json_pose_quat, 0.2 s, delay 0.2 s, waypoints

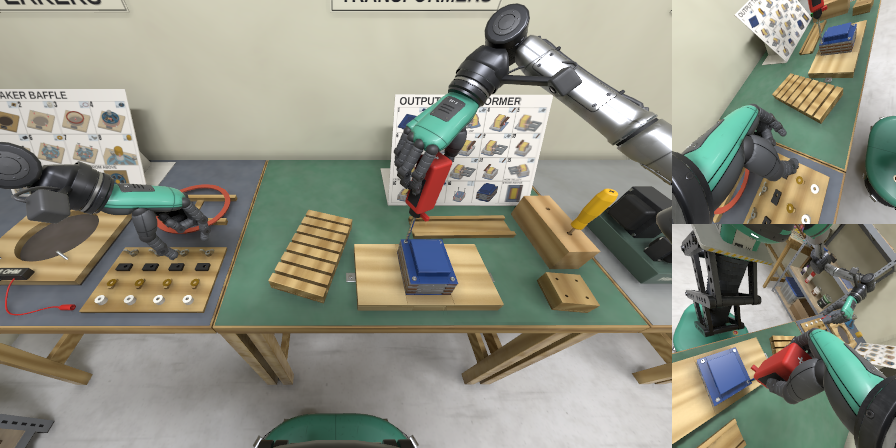R 479 -160 243, 0 1 -100, -57 82 1, 35, tips 22 22 124, 19 73 126, 3 71 125, -12 66 122, -28 67 109. L 402 264 165, -12 -12 -99, -71 70 1, 26, tips 15 -18 125, 15 -75 126, 6 -43 74, -10 -40 66, -22 -39 60. Base. Head 0 42. Camera 121 0 516, 68 0 -73, 0 -100 0
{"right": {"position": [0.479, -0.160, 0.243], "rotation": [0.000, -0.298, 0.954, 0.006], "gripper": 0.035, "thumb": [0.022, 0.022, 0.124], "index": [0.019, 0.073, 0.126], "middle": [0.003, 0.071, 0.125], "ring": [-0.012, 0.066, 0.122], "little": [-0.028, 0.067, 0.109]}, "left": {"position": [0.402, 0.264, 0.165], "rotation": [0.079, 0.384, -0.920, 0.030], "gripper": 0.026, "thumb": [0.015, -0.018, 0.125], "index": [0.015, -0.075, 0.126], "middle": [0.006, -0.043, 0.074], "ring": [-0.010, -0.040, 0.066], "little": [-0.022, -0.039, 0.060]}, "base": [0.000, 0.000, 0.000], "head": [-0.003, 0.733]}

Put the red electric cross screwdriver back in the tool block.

{"right": {"position": [0.478, -0.160, 0.244], "rotation": [0.000, -0.298, 0.955, 0.005], "gripper": 0.021, "thumb": [0.019, 0.054, 0.113], "index": [0.020, 0.052, 0.120], "middle": [0.003, 0.061, 0.121]}, "left": {"rotation": [0.080, 0.386, -0.919, 0.030], "gripper": 0.027, "index": [0.015, -0.076, 0.126], "ring": [-0.010, -0.041, 0.065], "little": [-0.021, -0.039, 0.060]}, "head": [-0.016, 0.729]}
